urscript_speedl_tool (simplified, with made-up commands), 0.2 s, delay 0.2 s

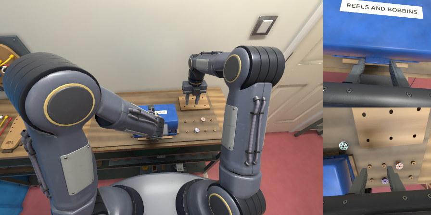R 159 594 475, 1 98 -18, 100 0 7, 40. L -32 630 315, -2 93 38, 100 0 7, 50. Base. Head -4 53. Camera 716, 0 80 59, 100 0 0

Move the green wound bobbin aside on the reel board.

right: speedl(in_tool([0.035, -0.191, 0.086, 0.03, -0.39, -0.01]), a=5)
right: rq_move(162)
left: speedl(in_tool([0.000, -0.002, 0.000, 0.00, 0.00, 0.00]), a=5)
left: rq_move(163)
set_base([0.000, 0.000, 0.00])
set_head([0.00, 0.00])
